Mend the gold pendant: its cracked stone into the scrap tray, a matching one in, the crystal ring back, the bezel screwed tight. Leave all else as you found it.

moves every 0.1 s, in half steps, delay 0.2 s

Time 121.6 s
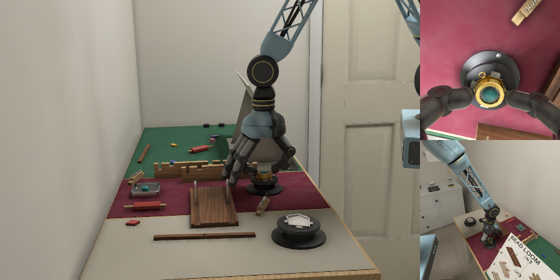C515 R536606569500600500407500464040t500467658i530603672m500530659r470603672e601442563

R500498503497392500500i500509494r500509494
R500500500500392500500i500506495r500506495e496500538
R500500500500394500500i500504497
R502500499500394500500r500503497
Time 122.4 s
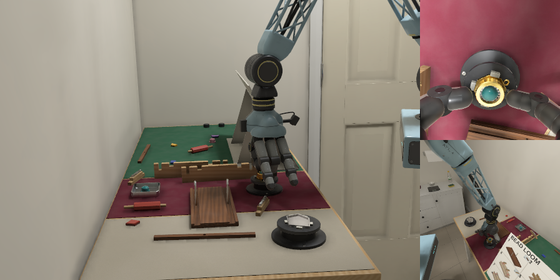C515 R536606569500600501535500406040t500467658i530625657m500530660r470622659e600441580

R501500502500392500500
R500500500500394500500e496506538
R500500497500420500500
R498500501500462500500
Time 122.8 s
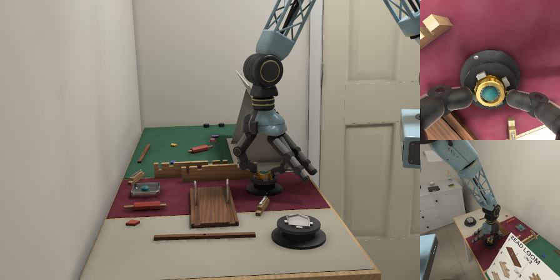C515 R536606569500600500591500458040t500467658i530624657m500530660r470625656e599442589

hold
hold
Rt500501500
Rt500505500m500496500
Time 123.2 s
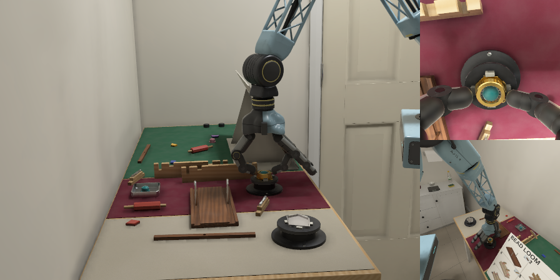C515 R536606569500600501600500493040t500467658i530624657m500530660r470625656e598443593

Rt500506500m500495500
Rm500495500
Rt500503500m500499500
R500500500t500502500
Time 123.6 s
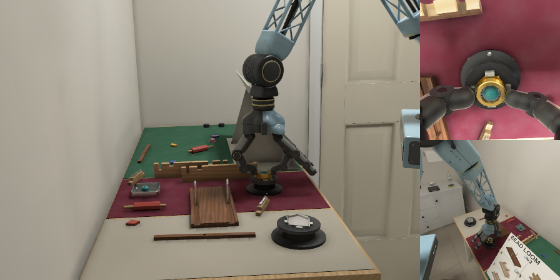C515 R536606569500600500600500493034t500470658i530624657m500528660r470625656e598443593

R500500500500502500500t500503500
R500500500500522500500t500498500m500499499
R500500500500548500500t500500499m500495498r500498502
R500500500500576500500t500501499i500496503m500494498r500493506
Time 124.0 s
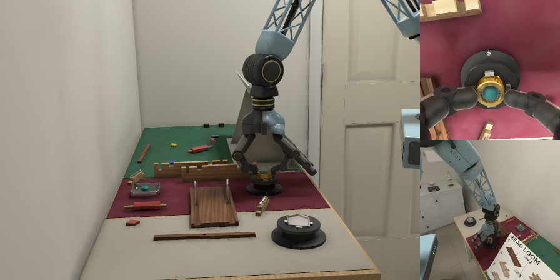C515 R536606569500600500600500491031t500473658i530624657m500528661r470625656e598443593

R500500500500596500500i500494505m500494498r500493506
R500500500500606500500t500502499i500494505r500492506
R500502500500608500500i500492506r500493505
R500502500500608500500r500493505e503498452
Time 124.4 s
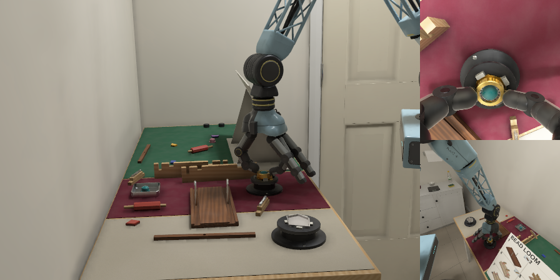C515 R536606569500600500578500438030t500472658i530620661m500526660r470619662e599442587

R500502500500606500500t500503499i500495504r500494504
R500500500500606500500i500495503
R500502500502608499500m500495499r500497502
R500502500502608499500t500504499i500497502r500496503
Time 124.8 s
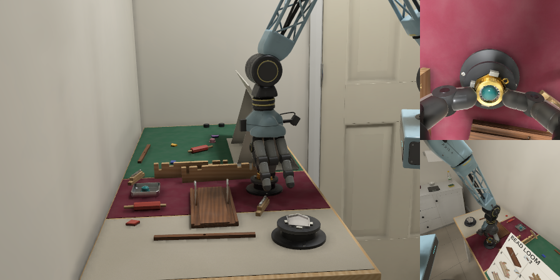C515 R536606569500600500512500401030t500472658i530613666m500525659r470611667e600441578

R500502500500606500500t500504498i500495503m500493498r500494504
R500502500500606500500t500505498i500493504r500493504e503502455
R500502500500606500500
R502502499500608500500t500506497i500493504m500492497r500494503
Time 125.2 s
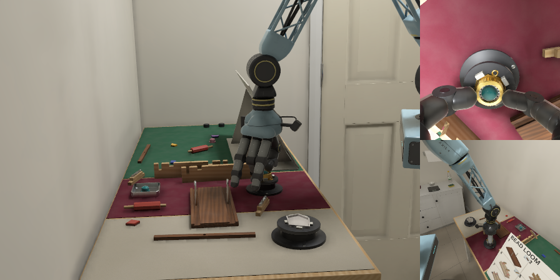C515 R536606569500600500439500421030t500472658i530607670m500525660r470606671e601441570

R502502499500608500500i500493504r500493503
R502502499502592499500
R502502499502550499500i500495502r500496502
hold
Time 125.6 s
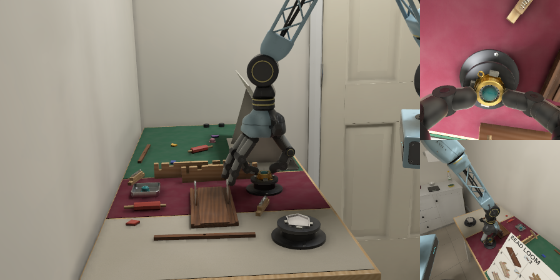C515 R536606569500600500401500487030t500472658i530599675m500525660r470598674e602442562

R502502499500500500500
hold
Rt500504499m500495499
Rt500501500m500499500
Rt500499500m500501500
hold
Rt500498500m500501500
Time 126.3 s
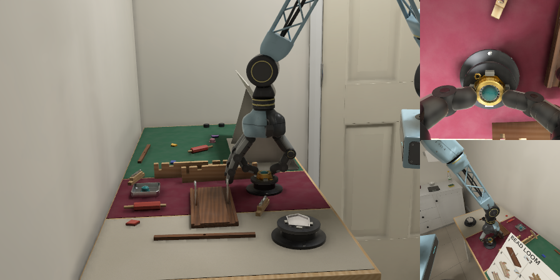C515 R536606569500600500400500501030t500472658i530595676m500525660r470596676e602442559

R500502500t500498500m500502500
R500502500500490500500t500496500m500504500
R500500500500470500500m500505500e498500507
R500500503500446500500i500509496m500503500r500508496
R500498500500418500500i500517491r500518490
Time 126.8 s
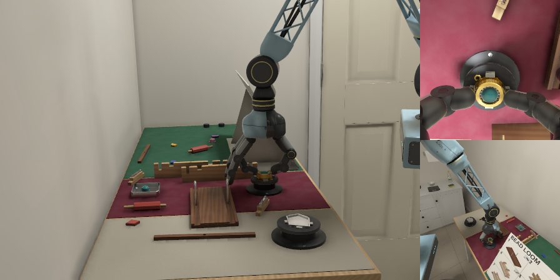C515 R536607569500600500400500498034t500470658i530595676m500527659r470596676e601442559

R500500500500400500500i500517490r500520488
R500500500500392500500i500516489r500518488
R501500502499392498500i500514489r500512491e496498541
R500498503499394498500i500511492r500508494
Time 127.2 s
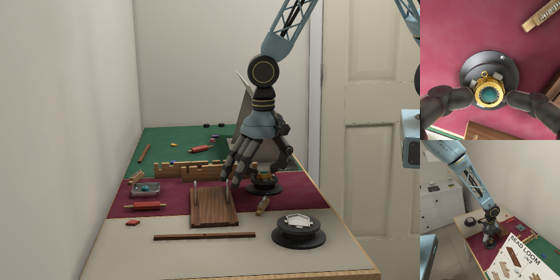C515 R536606569500600501415500447040t500467658i530609669m500530659r470611668e601442565

R500498500498394501500i500507495r500504496
R500500500498392501500m500500501r500502498
R500500500500392500500r500503497
R498500501500394500500i500501499
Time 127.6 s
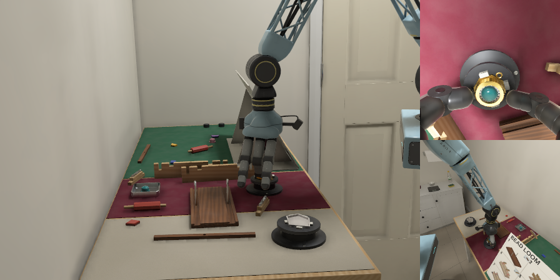C515 R536606569500600500477500403040t500467658i530624658m500530659r470623659e600441573

R500500500500394500500e496502538
R501500502500394500500
R500500500500394500500
R500500500497394500500
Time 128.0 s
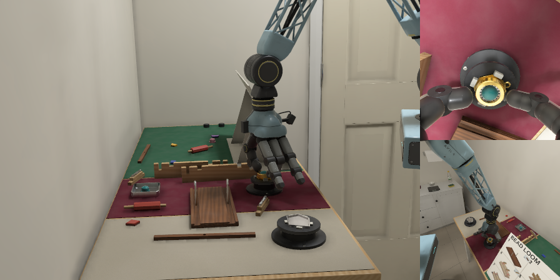C515 R536606569500600501552500415040t500467658i530623658m500530660r470622659e599442582

R500500500497394500500e496506544
R500500500500420500500
R500500500500460500500
R500500500
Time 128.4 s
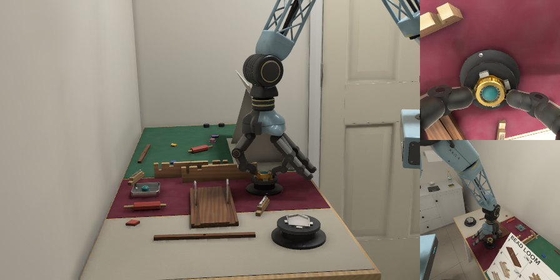C515 R536606569500600500597500475040t500467658i530623658m500530660r470623659e598443591

hold
Rt500501500i500501499m500499500r500502498
Rt500505500m500496500
Rt500506500m500495500
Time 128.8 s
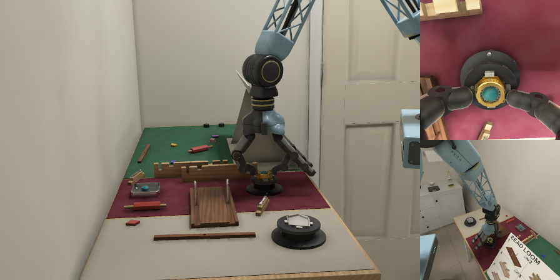C515 R536607569501600500600499493040t500467658i530623658m500530660r470623659e598443593

Ri500502498m500495500
Rt500503500m500499500
Rt500498500m500499499
Rt500500499i500501499m500495498r500502498
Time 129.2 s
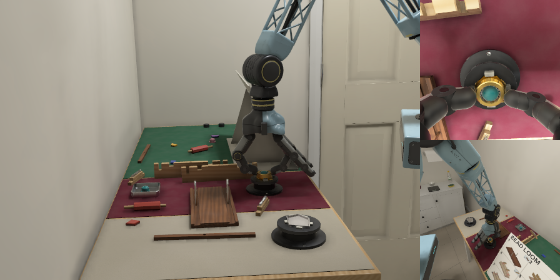C515 R536606569501600500600499493032t500472658i530622659m500527661r470622660e598443593

R500500500500514500500i500499501m500494498r500499500
R500500500500536500500t500502499i500497502m500494498r500498502
R500500500500564500500i500496503m500494498r500498502
R500500500500590500500r500499500
R500500500500604500500i500494504r500499500
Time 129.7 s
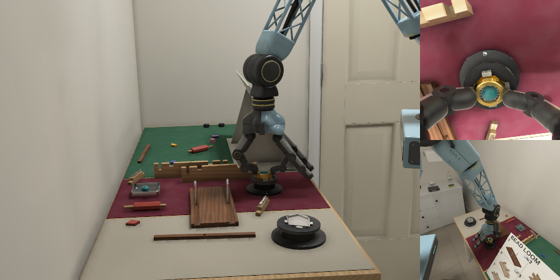C515 R536606569500600500597500476030t500472657i530619662m500525660r470617664e598443592

R498502501502608499500t500502499i500494505r500499501
R498502501502608499500t500503499i500493505m500494499r500493504
R498500501502608499500t500504499i500494504m500493498r500492505
R500500500500608500500i500498501r500494504e503498452
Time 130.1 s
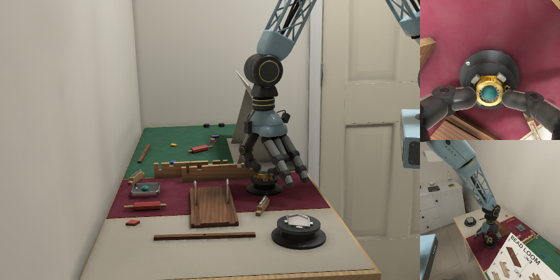C515 R536606569501600500555500417030t500472657i530614666m500525659r470617664e599442584

R500502500500606500500i500496503m500492497r500492505
R500502500500606500500t500505498i500494504m500491497r500492505
R500502500502608499500t500506498r500492505
R500502500502608499500i500497502r500494503
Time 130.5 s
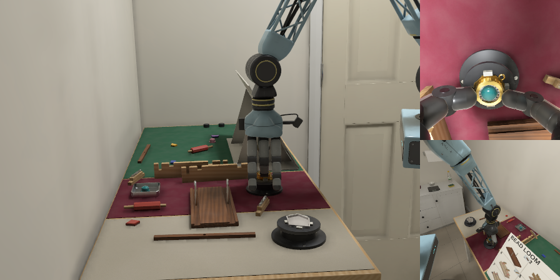C515 R536606569500600500481500402030t500472658i530609669m500525660r470606671e600441575

R500502500502606499500i500498501r500495502
R501502502500606500500
R500502500500608500500r500496502e505506451
R502502499500602500500i500498501
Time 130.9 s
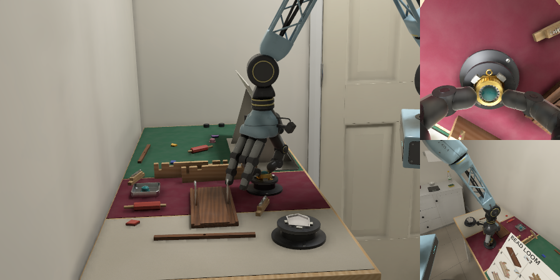C515 R536606569501600500417500444030t500472658i530603673m500525660r470598675e601441567

R502502499502568499500
hold
R502502499500504500500t500506497i500498501
hold
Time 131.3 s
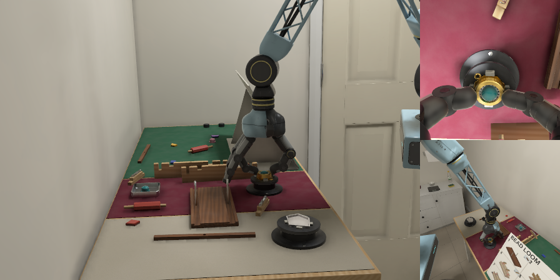C515 R536606569500600500400500500030t500472658i530602674m500525660r470595676e602442558

hold
Rt500505498i500499500m500492497
Rt500502499m500497499
Rt500499500i500501500m500501500
hold
Rt500498500m500501500
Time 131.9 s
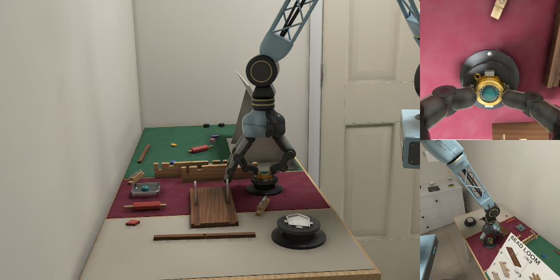C515 R536606569500600500400500501030t500472658i530599675m500525660r470595677e602442558

R500502500500494500500m500502500
R500502500500476500500t500496500m500503500
R500502500500454500500t500496500m500505500
R500500503500426500500
